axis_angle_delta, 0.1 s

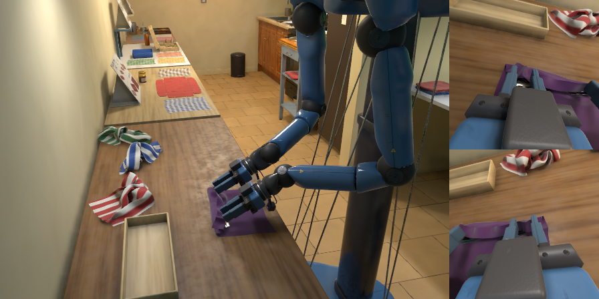R 442 -84 850, 87 -1 -50, -1 -100 0, 30. L 448 86 850, 87 0 -50, -1 -100 0, 30. Base. Camera 647 1065 1540, -18 -89 -42, -98 21 -2

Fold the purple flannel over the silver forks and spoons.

right position: -0.3 -0.1 0.1; rotation: 0.33 0.94 0.00 0.7; gripper: 4.5
left position: -0.3 0.1 0.1; rotation: -0.42 0.91 0.00 0.5; gripper: 4.5
base: 0.0 0.0 0.0
